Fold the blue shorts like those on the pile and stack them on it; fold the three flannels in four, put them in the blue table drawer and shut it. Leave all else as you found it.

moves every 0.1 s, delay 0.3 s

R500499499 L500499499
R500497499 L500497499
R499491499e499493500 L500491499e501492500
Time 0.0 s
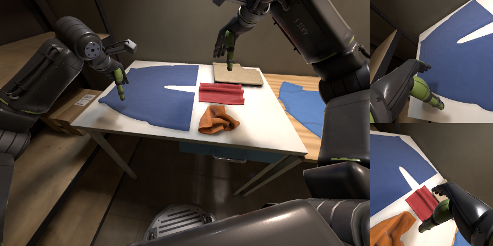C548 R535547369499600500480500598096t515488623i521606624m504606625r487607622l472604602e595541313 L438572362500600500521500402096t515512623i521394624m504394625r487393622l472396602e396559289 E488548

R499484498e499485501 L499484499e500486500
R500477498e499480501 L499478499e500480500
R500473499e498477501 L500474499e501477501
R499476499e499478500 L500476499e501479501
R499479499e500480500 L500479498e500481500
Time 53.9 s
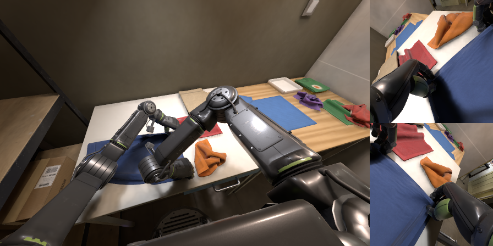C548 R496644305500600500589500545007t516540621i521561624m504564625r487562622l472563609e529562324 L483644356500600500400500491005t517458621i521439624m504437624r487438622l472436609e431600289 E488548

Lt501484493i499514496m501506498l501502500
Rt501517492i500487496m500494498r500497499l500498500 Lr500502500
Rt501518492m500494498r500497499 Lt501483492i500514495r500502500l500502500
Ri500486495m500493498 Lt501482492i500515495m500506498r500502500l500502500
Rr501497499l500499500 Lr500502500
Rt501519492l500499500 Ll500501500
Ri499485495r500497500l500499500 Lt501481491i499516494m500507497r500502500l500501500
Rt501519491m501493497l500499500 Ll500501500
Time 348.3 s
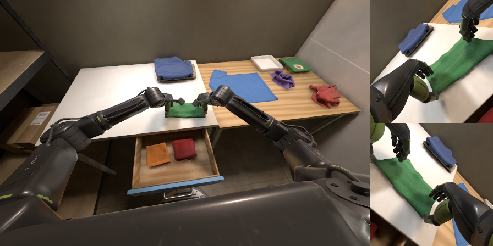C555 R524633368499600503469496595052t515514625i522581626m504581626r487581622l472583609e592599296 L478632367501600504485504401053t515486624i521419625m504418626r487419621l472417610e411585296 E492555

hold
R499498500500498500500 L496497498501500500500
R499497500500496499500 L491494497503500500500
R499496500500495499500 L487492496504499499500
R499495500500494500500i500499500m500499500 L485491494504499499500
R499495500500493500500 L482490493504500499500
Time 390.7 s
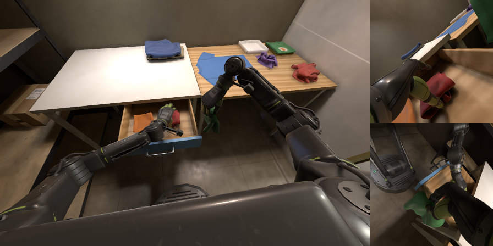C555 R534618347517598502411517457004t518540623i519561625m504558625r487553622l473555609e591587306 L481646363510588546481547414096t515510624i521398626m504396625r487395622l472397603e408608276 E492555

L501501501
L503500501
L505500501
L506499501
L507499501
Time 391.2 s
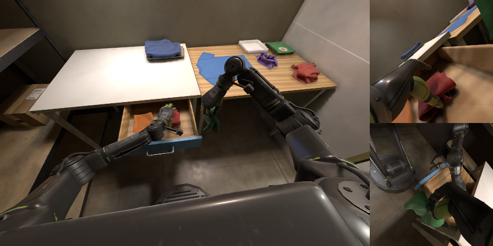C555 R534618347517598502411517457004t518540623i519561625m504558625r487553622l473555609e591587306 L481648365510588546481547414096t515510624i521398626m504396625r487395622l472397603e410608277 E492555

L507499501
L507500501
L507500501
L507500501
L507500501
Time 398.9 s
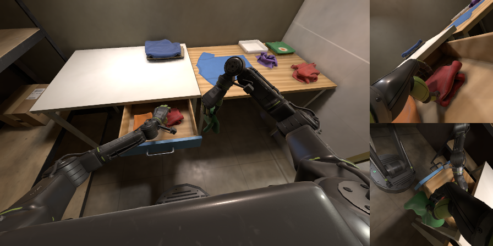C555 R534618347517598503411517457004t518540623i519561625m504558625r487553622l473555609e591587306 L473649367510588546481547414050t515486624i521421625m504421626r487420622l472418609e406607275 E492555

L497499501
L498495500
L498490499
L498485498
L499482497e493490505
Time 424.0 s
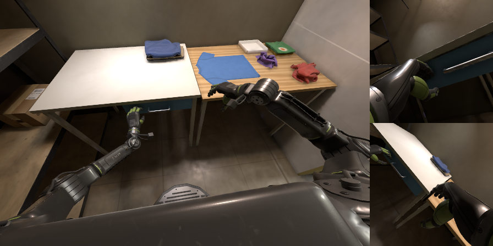C555 R538608357486597522448474581081t515498624i522595626m504595626r488595622l472596607e615587281 L431654377506554584522581446034t515476624i522428626m504426627r487429622l472427609e405614263 E492555

Rt500498500i499501500m500502500r500502500l500502499 L500497482t500502500i500499500m500506498r500498500l500498500
L500497482t500502500m500506498
Rt500498500i500502500m500502500r500502500l499505498 L499496482499501500500t500505500i500496500m500499499r500496500l500496500
L498496481498501500500
Rt501498500i500502500m500502500r500502500l500503498 L498494482498501501500t500506500i500495500m500495500r500494500l501494500
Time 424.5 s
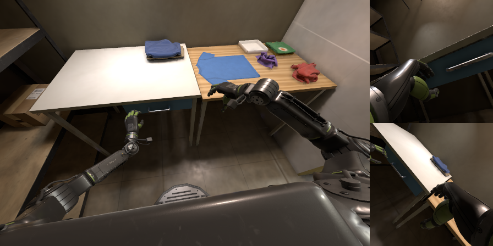C555 R538608357486597522448474581086t515496624i521597626m504597626r488598622l473595607e615587281 L431653368506555583522581445038t515479624i521427626m504425626r487426622l472425609e400614257 E492555

L499493482498502502500t500506500i500494500m500495500r500494500l501494500
Rt500499500i500502500m500502500r500502500l500502499 L498491483497503502500m500495500l500495500
Rt500499500m500502500 L497490483496503502500t500507500i500493500m500493500r500493500l500494500
Rt500498500i500502500m500503500r500502500l499504498 L497489483497502502500t500505500i500495500m500495500r500495500l500496500
L497488483497502502500t500508500i500492500m500492500r500492500l501496499
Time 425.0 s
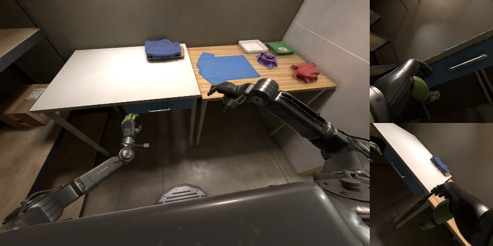C555 R538608357486597522448474581092t515493624i521600626m504600626r488601622l473598606e615587281 L431651358507559581519579441052t515487624i521420626m504420625r487419622l473416609e394612249 E492555

Rt500498500i500502500m500502500r500502500l500502499 L497487485497503502500t500505500i500496500m500496500r500496500l500496499
L497486486497503502500t500509500i500492500m500492500r500492500l500492497e484483493
Rt500499499i500502499m500502499r500502500l500502499 L497485487497502502500t500505500i500495500m500495500r500495500l500495498
Rm500501500 L497485488497502502500t500508500i500492500m500492500r500492500l500493497
Rt500499500i500502500m500502500r500502500 L497486489497502502500
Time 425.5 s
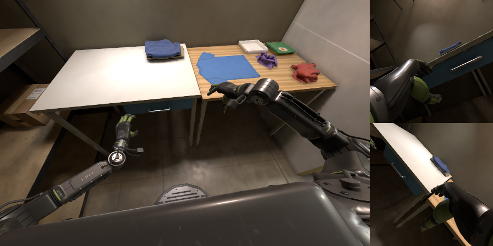C555 R538608357486597522448474581096t515490624i521602625m504603626r488604622l472602604e615587281 L429645350509564576512575435071t515496624i521410626m504410625r487410622l473408608e385605242 E492555

Rm500501500r500501500 L497487491497502502500t500507500i500496500m500493500r500493500l499495497
Ri500501500m500501500r500501500l500501499 L497487492498502502500t500505499i500495499m500494500r500494500l499496498
L497488493498502501500t500504499i500495499m500495500l500496498
Rt500499500m500501500 L498489493498502501500t501503499i500495499m500496500r500496499l500495497
L498490495
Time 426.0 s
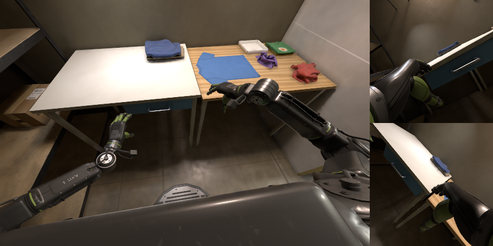C555 R538608357486597522448474581096t515489623i521605624m504605625r488606622l472603603e615587281 L427637343509569572506572431095t515509624i521399626m504398626r487397622l472400605e377595239 E492555

L498492496499501501500
Lt500501500
L500498499l499498499
hold
hold
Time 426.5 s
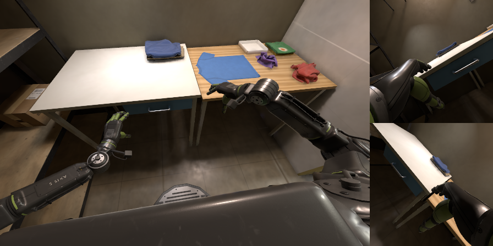C555 R538608357486597522448474581096t515488623i521605624m504606625r487607622l473601604e615587281 L426633341509571570504570429096t515512623i521396625m504394626r487393621l473397603e374591237 E492555

hold
hold
hold
R501499499
hold
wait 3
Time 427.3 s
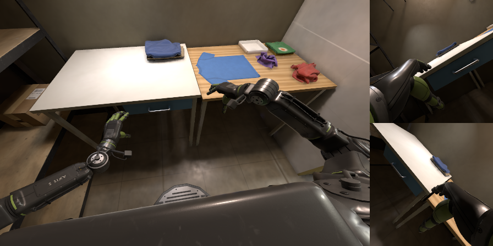C555 R538608357486597522448474581096t515488623i521605624m504606625r487607622l473601604e615587281 L426633341509571570504570429096t515512623i521396625m504394626r487393621l472395602e374590237 E492555

hold
hold
hold
hold
hold
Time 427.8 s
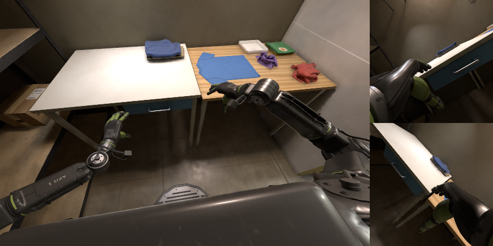C555 R538608357486597522448474581096t515488623i521605624m504606625r487607622l473601604e615587281 L426633341509571570504570429096t515512623i521396625m504394626r487393621l472395602e374590237 E492555

hold
hold
hold
hold
hold
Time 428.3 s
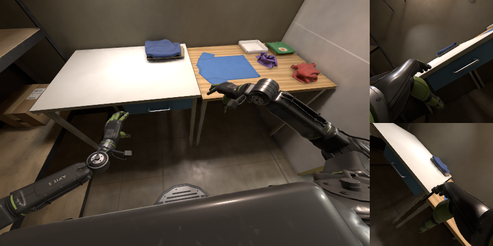C555 R538608357486597522448474581096t515488623i521605624m504606625r487607622l473601604e615587281 L426633341509571570504570429096t515512623i521396625m504394626r487393621l472395602e374590237 E492555

done
